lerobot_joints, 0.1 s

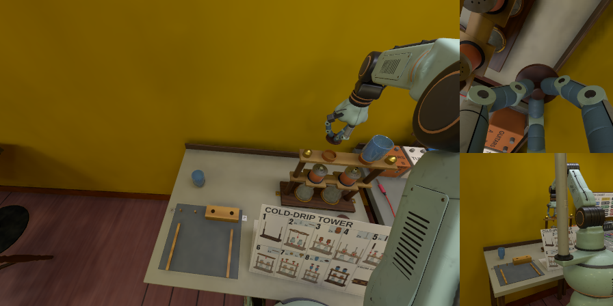R joints 12 31 77 2 64 -13, 553 -116 1018, 0 0 -100, 100 1 0, 10, tips 0 -11 146, 12 7 146, -12 7 146. Torso joints 273. Base. Head 6 52. Camera 47 218 1516, 61 6 -79, 10 -99 0
{"j1.pos": 12.0, "j2.pos": 30.8, "j3.pos": 77.4, "j4.pos": 2.1, "j5.pos": 64.0, "j6.pos": -13.1, "grip.pos": 7, "thumb_x.pos": 0.0, "thumb_y.pos": -11.3, "thumb_z.pos": 145.6, "index_x.pos": 12.1, "index_y.pos": 7.2, "index_z.pos": 145.7, "middle_x.pos": -11.6, "middle_y.pos": 6.7, "middle_z.pos": 145.5, "t1.pos": 273.5, "forward.pos": 0.0, "left.pos": 0.0, "turn_left.pos": 0.0, "pan.pos": 6.0, "tilt.pos": 52.0}

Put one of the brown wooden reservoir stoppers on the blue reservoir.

{"j1.pos": 13.4, "j2.pos": 27.4, "j3.pos": 75.0, "j4.pos": 2.1, "j5.pos": 70.1, "j6.pos": -14.2, "grip.pos": 6, "thumb_x.pos": 0.0, "thumb_y.pos": 7.9, "thumb_z.pos": 133.8, "index_x.pos": -12.8, "index_y.pos": -7.4, "index_z.pos": 127.6, "middle_x.pos": 12.4, "middle_y.pos": -7.4, "middle_z.pos": 128.5, "t1.pos": 273.5, "forward.pos": 0.0, "left.pos": 0.0, "turn_left.pos": 0.0, "pan.pos": 6.0, "tilt.pos": 52.0}
